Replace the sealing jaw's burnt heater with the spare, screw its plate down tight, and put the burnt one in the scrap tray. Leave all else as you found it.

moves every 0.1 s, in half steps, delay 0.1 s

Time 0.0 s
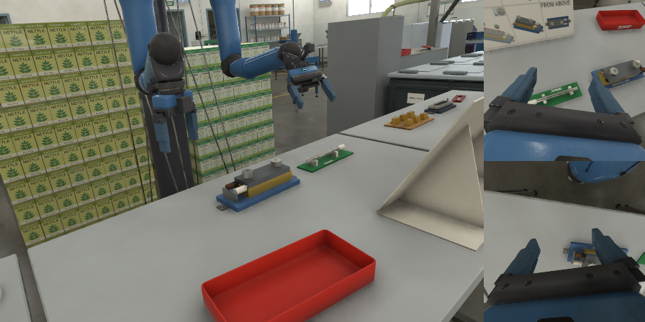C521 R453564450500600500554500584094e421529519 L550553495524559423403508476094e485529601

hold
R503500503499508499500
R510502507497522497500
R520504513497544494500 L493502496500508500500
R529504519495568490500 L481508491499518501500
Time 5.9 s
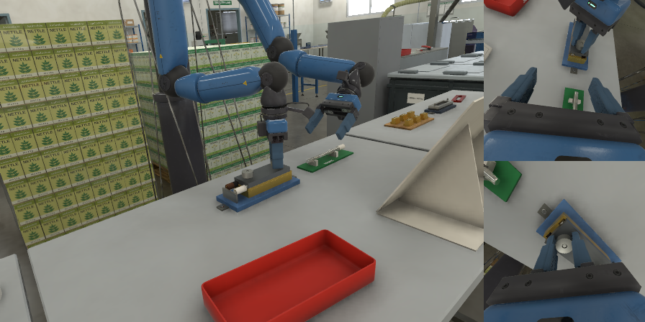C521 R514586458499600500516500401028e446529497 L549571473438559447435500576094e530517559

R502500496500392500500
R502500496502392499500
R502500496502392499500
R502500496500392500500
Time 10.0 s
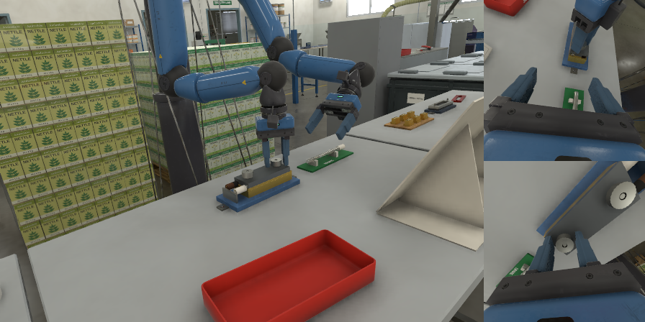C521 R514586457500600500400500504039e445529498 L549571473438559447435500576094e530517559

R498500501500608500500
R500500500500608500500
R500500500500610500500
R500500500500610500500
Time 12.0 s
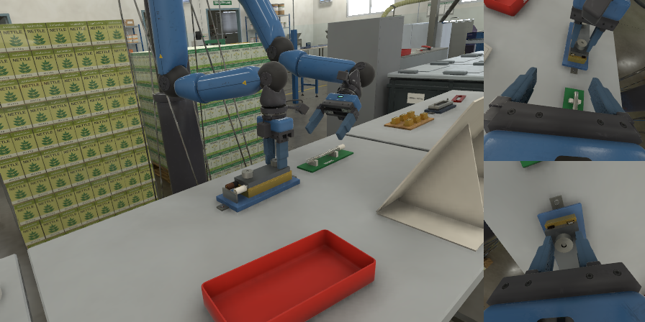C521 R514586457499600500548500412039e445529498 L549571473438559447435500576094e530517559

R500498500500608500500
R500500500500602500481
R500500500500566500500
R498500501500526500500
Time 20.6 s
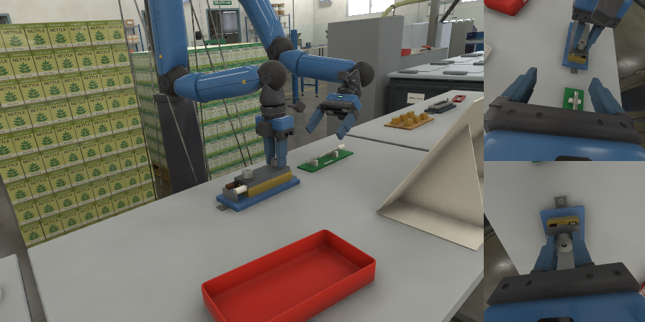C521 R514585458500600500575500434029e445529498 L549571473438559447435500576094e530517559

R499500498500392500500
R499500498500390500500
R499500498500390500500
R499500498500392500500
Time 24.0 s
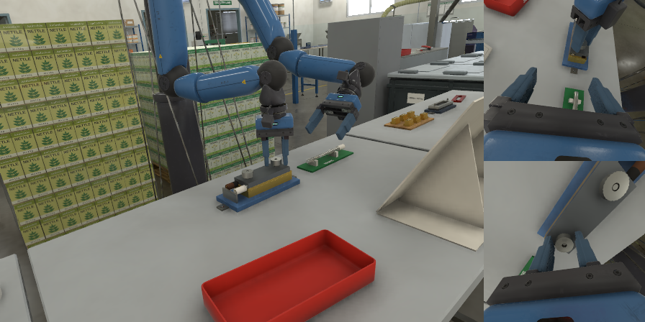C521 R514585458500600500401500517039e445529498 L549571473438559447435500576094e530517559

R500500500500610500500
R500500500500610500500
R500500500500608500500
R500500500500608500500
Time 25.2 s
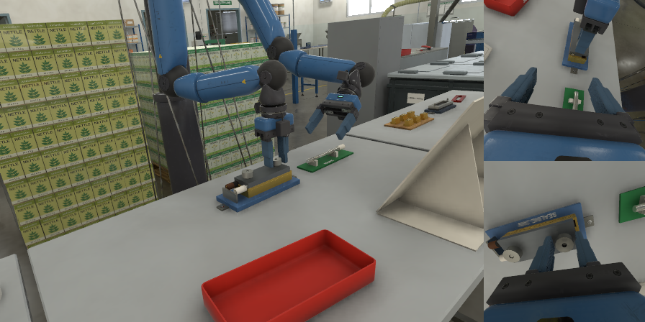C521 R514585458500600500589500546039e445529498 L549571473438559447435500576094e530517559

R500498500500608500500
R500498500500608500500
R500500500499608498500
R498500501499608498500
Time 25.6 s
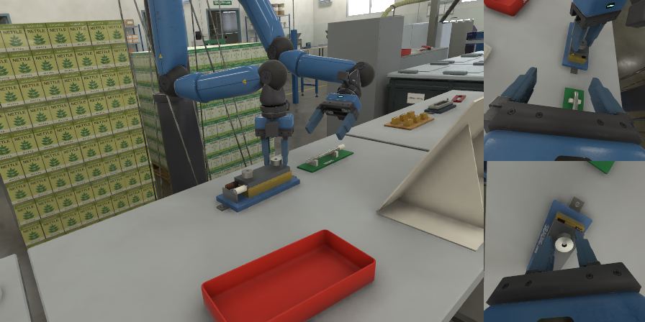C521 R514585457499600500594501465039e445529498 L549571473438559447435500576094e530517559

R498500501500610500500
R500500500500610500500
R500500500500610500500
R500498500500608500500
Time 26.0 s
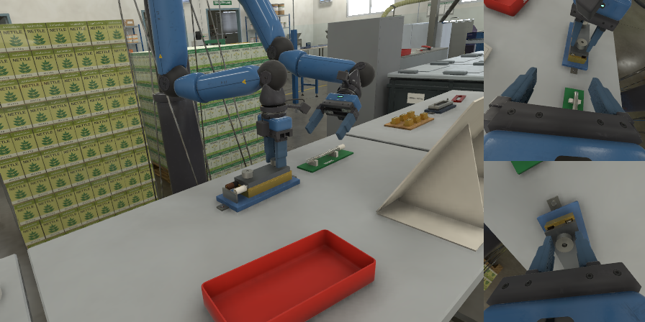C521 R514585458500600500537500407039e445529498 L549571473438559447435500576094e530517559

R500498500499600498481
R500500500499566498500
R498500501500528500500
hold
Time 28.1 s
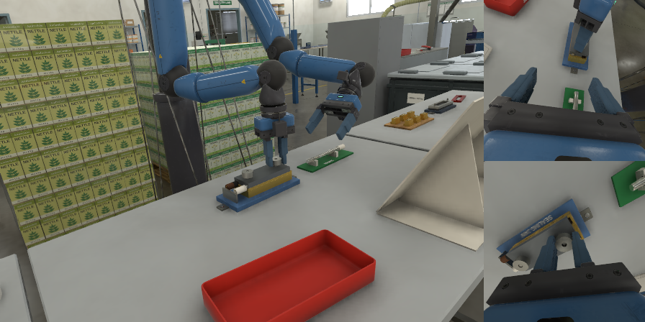C521 R514585457500600500591500540029e445529498 L549571473438559447435500576094e530517559

R498500501500390500500
R498500501501390502500
R498500501498392501500
R497500500498392501500
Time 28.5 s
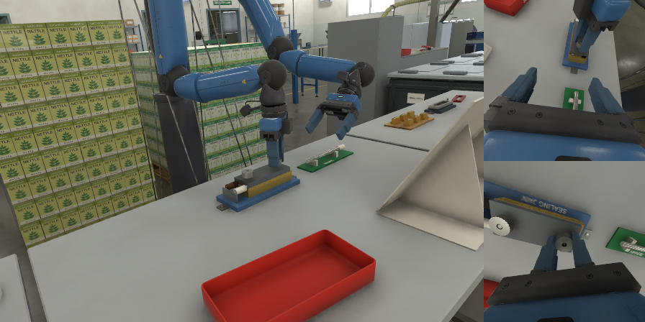C521 R514585457500600500531500595029e445529498 L549571473438559447435500576094e530517559

R497500500500390500500
R497500500498390501500
R497500500498390501500
R497500500500390500500
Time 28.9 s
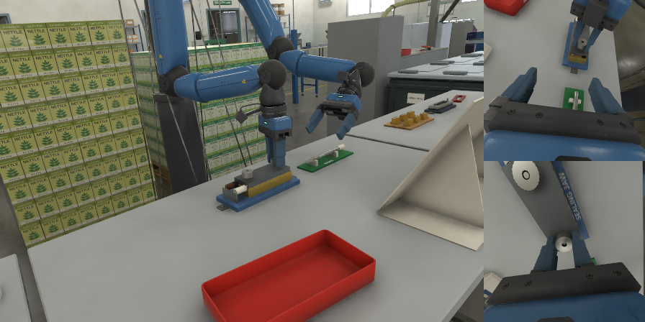C521 R514585458500600500450500587029e445529498 L549571473438559447435500576094e530517559

R497500500498392501500
R499500498498392501500
R499500498500390500500
R499500498500390500500
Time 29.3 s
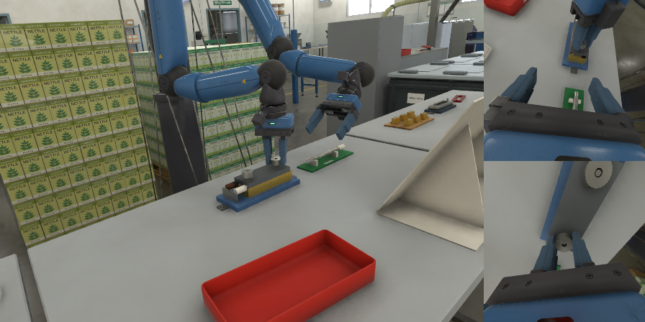C521 R514585458500600500402500522029e445529498 L549571473438559447435500576094e530517559

R499500498500390500500
R499500498500390500500
R499500498500398500510
R499500498500438500500
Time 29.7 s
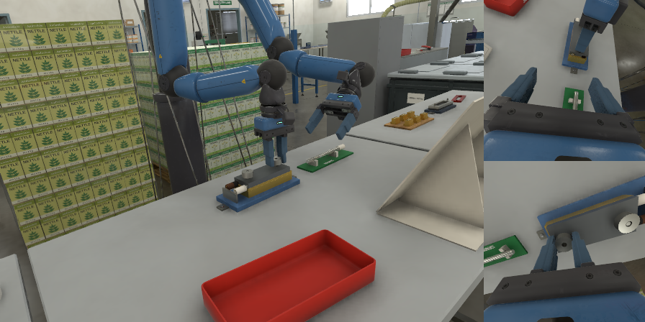C521 R514585458500600500418500442029e445529498 L549571473438559447435500576094e530517559

R499500498500478500500
hold
hold
hold
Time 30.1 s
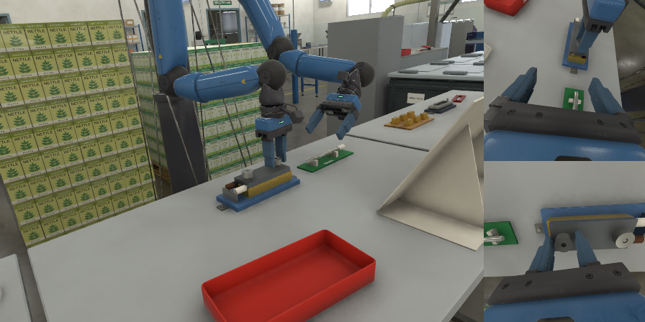C521 R514585457500600500431500428039e445529498 L549571473438559447435500576094e530517559

hold
hold
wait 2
R503498500
hold
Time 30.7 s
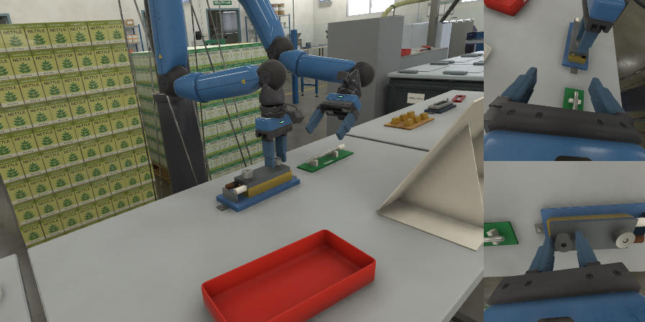C521 R514585457500600500430500428039e445529498 L549571473438559447435500576094e530517559

hold
hold
R498500501500544500500
R498502501500586500500
R500500500500598500500
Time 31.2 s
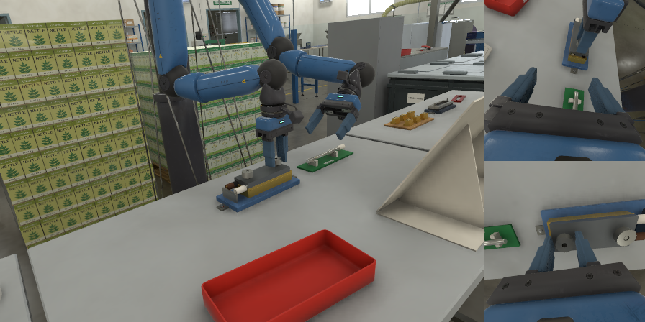C521 R514585458500600500421500438039e445529498 L549571473438559447435500576094e530517559

R500500500500600500500
R500500500500602500500
R498500501500602500500
R500500500500600500500
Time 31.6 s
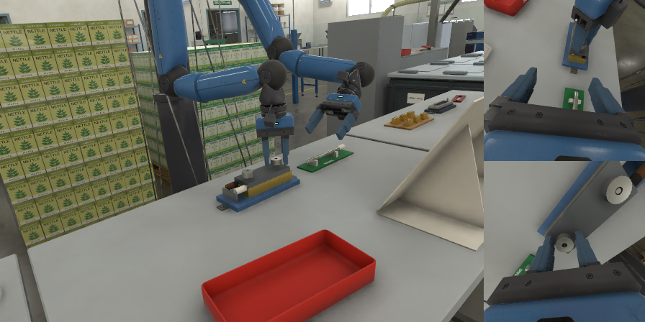C521 R514585458500600500400500510039e445529498 L549571473438559447435500576094e530517559

R500498500500600500500
R500498500500600500500
R500500500500600500500
R500500500500600500500
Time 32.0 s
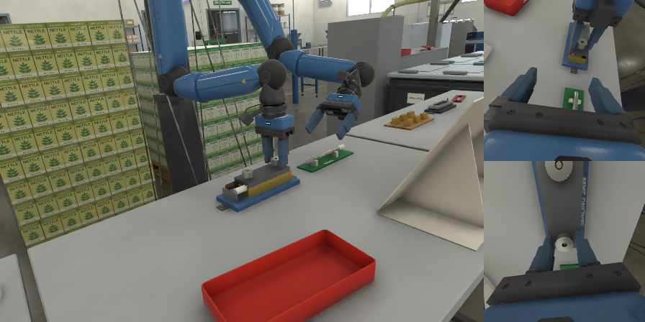C521 R514585458500600500435500576039e445529498 L549571473438559447435500576094e530517559

R500500500500600500500
R498500501500600500500
R498500501500602500500
R500498500500602500500
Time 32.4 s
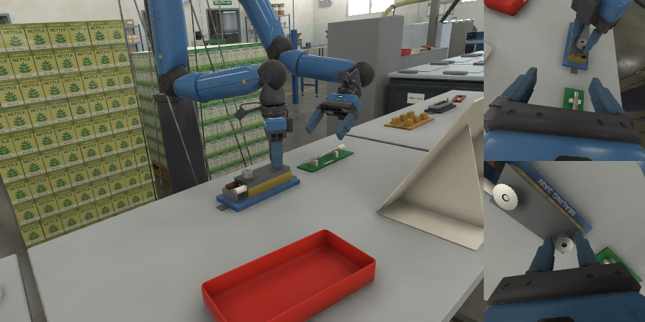C521 R514585458500600500506500600039e445529498 L549571473438559447435500576094e530517559

R500498500500600500500
R500500500500600500500
R500500500500594500481
R500500500502560499500
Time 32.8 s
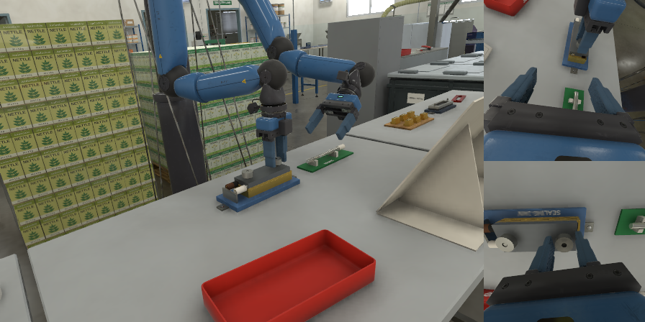C521 R514585458500600500574501567039e445529498 L549571473438559447435500576094e530517559

R500500500502524499500
R500500500500506500500
hold
hold
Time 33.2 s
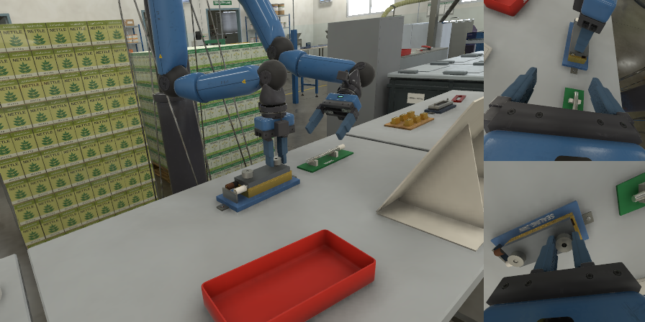C521 R514585457500600500590500544029e445529498 L549571473438559447435500576094e530517559

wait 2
R500500500500458500500
R500500500500414500500
R500500500500400500500
R500500500500400500500
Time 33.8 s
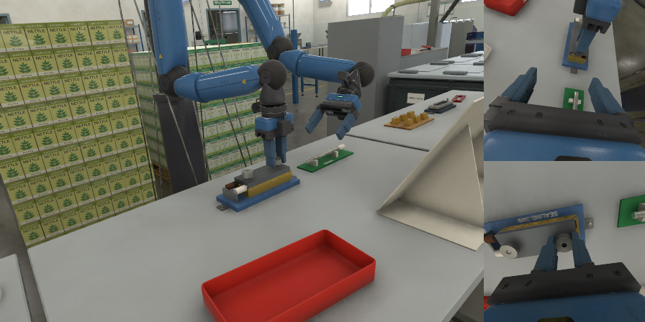C521 R514585458500600500572500570029e445529498 L549571473438559447435500576094e530517559

R500500500500398500500
R500500500500398500500
R500500500500398500500
R500500500500400500500
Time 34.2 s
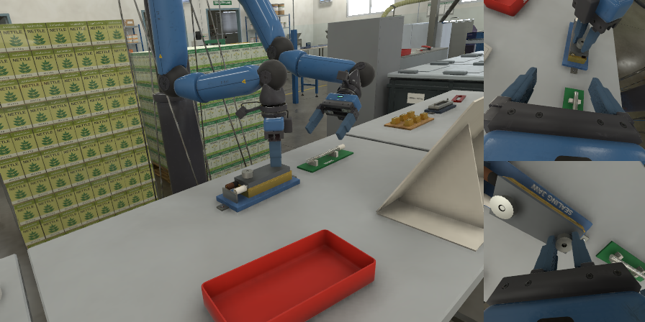C521 R514585458500600500502500600029e445529498 L549571473438559447435500576094e530517559

R500500500500398500500
R500500500500398500500
R500500500500398500500
R500500500500400500500
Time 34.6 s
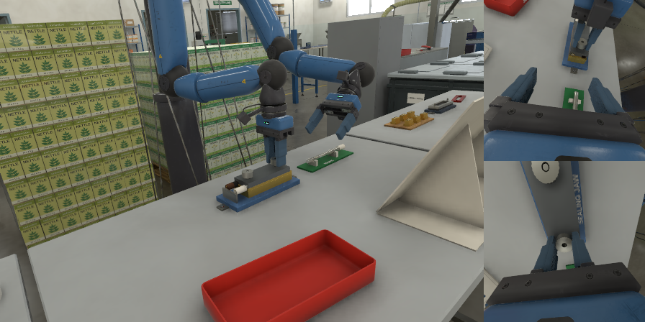C521 R514585458500600500432500573029e445529498 L549571473438559447435500576094e530517559

R500500500500400500500
R500500500500398500500
R500498500500398500500
R500496500500398500500
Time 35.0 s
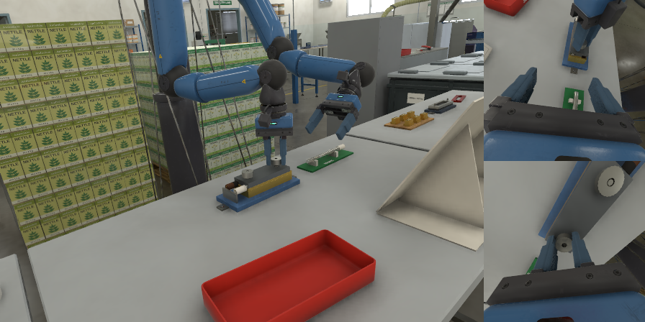C521 R514585458500600500400500505029e445529498 L549571473438559447435500576094e530517559

R500496500500400500500
R500496500500406500500
R500496500500442500500
R500498500500480500500
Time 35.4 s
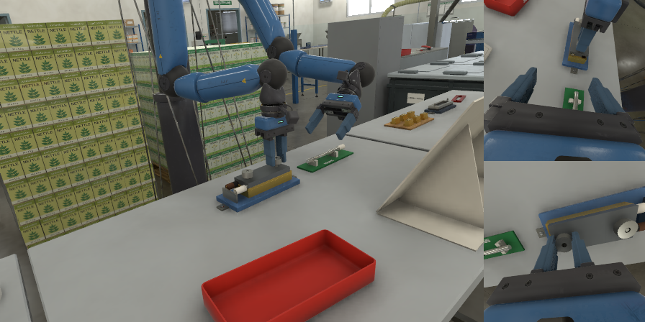C521 R514584458500600500424500435029e445529498 L549571473438559447435500576094e530517559

hold
hold
R500492500
R500486500
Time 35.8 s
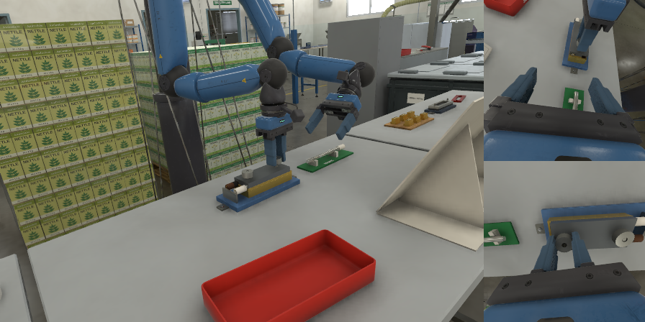C521 R514584457500600500430500429028e445529498 L549571473438559447435500576094e530517559

R498476501
R497468503500506500500
R489474515500536500500
R478484529500570500500
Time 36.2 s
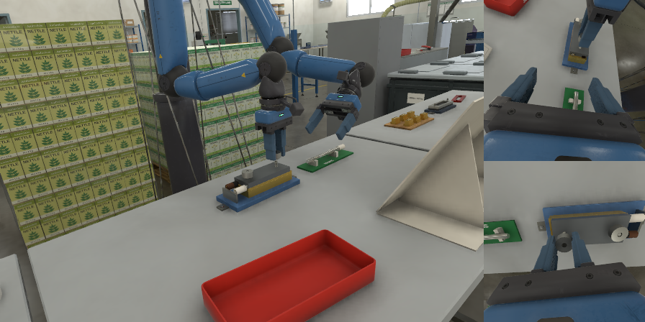C521 R514579458500600500429500430028e445529498 L549571473438559447435500576094e530517559

R465492543500590500500
R459500551500600500500
R460508552500606500500
R465514545500606500500
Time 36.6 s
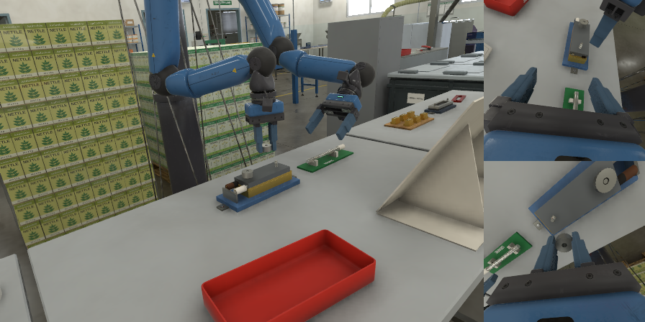C521 R507577466500600500401500486028e436527502 L549571473438559447435500576094e530517559

R473528533502606499500
R484544521502606499500
R492556509500606500500
R497562503500600500500
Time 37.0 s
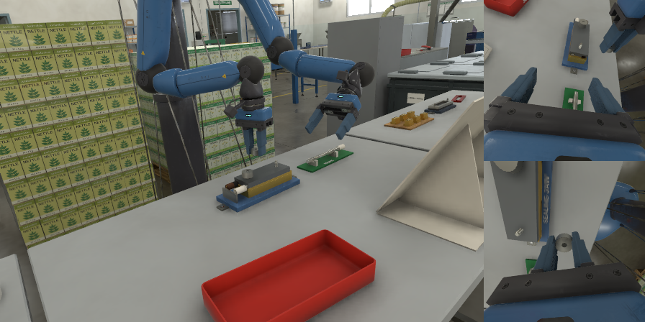C521 R501584474500600500422500562028e427525504 L549571473438559447435500576094e530517559

R498558501500582500500
R500550500500560500500
R500534500500532500500
R500520500502510499517
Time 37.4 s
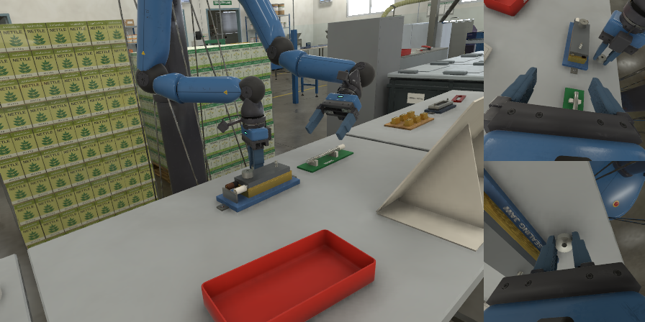C521 R501597474499600500473500596028e428525503 L549571473438559447435500576094e530517559

hold
hold
hold
hold
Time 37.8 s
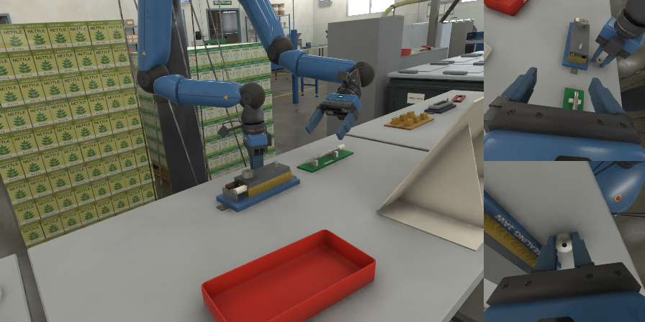C521 R501599474500600501478499597029e428525504 L549571473438559447435500576094e530517559

hold
hold
R500500500
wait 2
R500482500
R500464500498506501500
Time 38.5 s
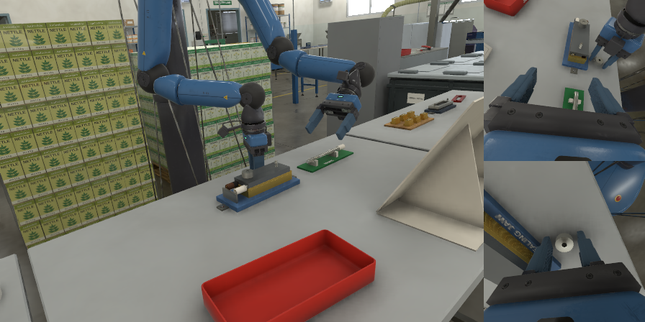C521 R501599474500600501477499597045e428525504 L549571473438559447435500576094e530517559

R500456500497536500500
R501456502499570498500
R498456501500588500500
R498458501501594502500
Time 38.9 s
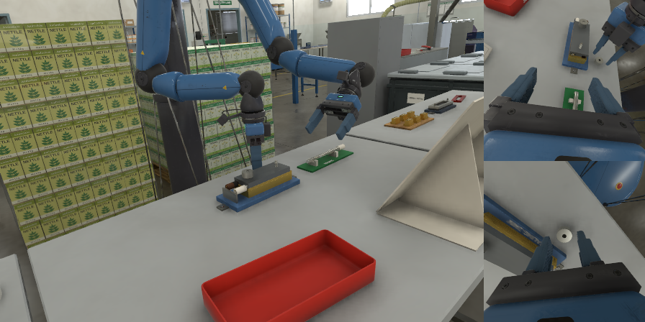C521 R501590474500600499505501600045e427525504 L549571473438559447435500576094e530517559

R499460498500598500500
R499462496500598500503
R498466491502598499500
R497474484502598499500
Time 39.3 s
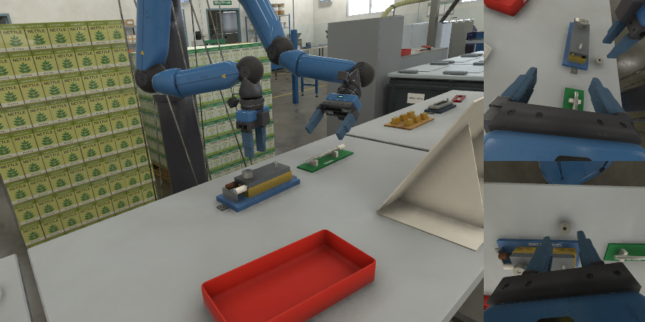C521 R501581474500600500570501571045e427525504 L549571473438559447435500576094e530517559

R495482475500598500500
R494490468500596500500
R495496463500596500500
R492498460500598500500
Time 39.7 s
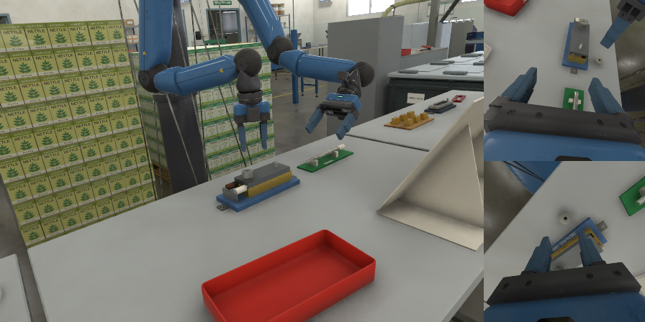C521 R500577469500600500600500504048e429525506 L549571473438559447435500576094e530517559

R491500458498598501500
R491500458498596501500
R492498457500596500500
R491498458500598500500
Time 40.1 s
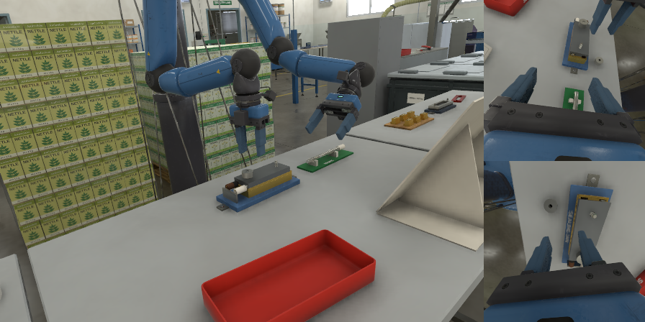C521 R498577459500600500576500435048e434526507 L549571473438559447435500576094e530517559

R492500460498598501500
R492500460498598501500
R491500458499596498500
R492502460499594498500
